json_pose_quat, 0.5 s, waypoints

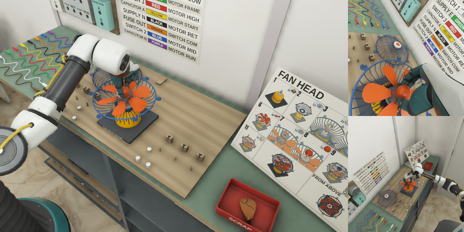R 488 -460 162, 0 0 -100, 91 41 0, 26, tips 15 27 124, 24 68 125, 6 69 125, -10 41 57, -21 41 52. Base. Camera -35 -890 731, 63 29 -72, 44 -90 1
{"arm": {"position": [0.488, -0.460, 0.162], "rotation": [0.000, -0.544, -0.839, 0.002], "gripper": 0.026, "thumb": [0.015, 0.027, 0.124], "index": [0.024, 0.068, 0.125], "middle": [0.006, 0.069, 0.125], "ring": [-0.010, 0.041, 0.057], "little": [-0.021, 0.041, 0.052]}, "base": [0.000, 0.000, 0.000]}

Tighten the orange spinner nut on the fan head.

{"arm": {"position": [0.489, -0.460, 0.162], "rotation": [0.001, -0.864, -0.503, -0.001], "gripper": 0.011, "thumb": [0.017, 0.049, 0.117], "index": [0.022, 0.059, 0.123], "middle": [0.006, 0.058, 0.121], "ring": [-0.010, 0.043, 0.056], "little": [-0.021, 0.042, 0.051]}, "base": [0.000, 0.000, -0.001]}
